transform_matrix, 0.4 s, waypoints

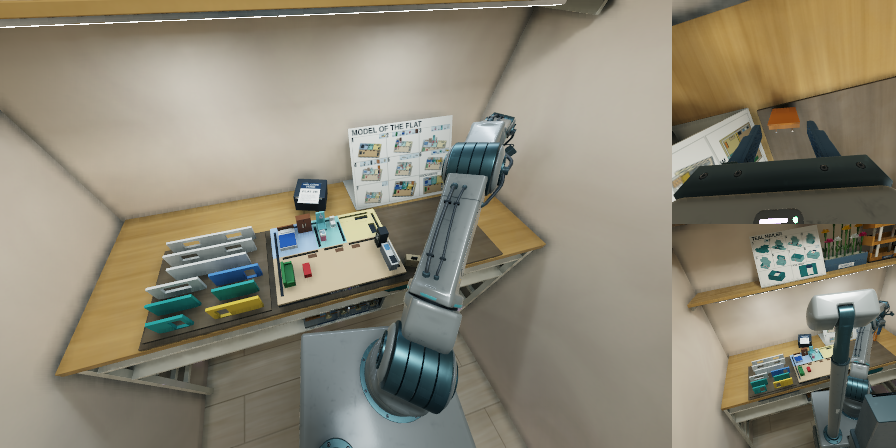R 610 -393 103, 0 -1 -100, -100 -2 0, 64. Base. Camera 0 143 645, 65 -6 -76, -9 -100 0
matrix: 0.021 -1.000 0.003 0.610 -1.000 -0.021 -0.008 -0.393 0.008 -0.003 -1.000 0.103; gripper: 0.064
base: 0.000 0.000 0.000

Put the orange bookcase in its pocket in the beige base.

matrix: 0.021 -1.000 0.002 0.609 -1.000 -0.021 -0.009 -0.394 0.009 -0.001 -1.000 0.064
